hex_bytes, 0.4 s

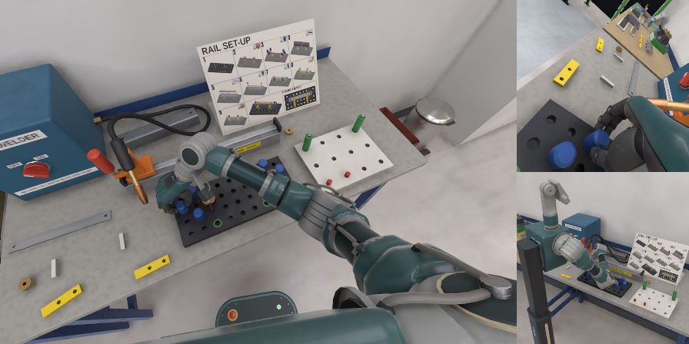R -225 641 266, 1 100 0, -92 1 -40, 20, tips 15 29 124, 24 65 125, 6 65 124, -10 43 56, -22 42 51. Base. Head -9 59. Camera 700, 0 86 51, 100 0 0

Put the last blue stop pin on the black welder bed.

8027FD852800800800F1F800800800800800800800800800800800800800800800800800800800800
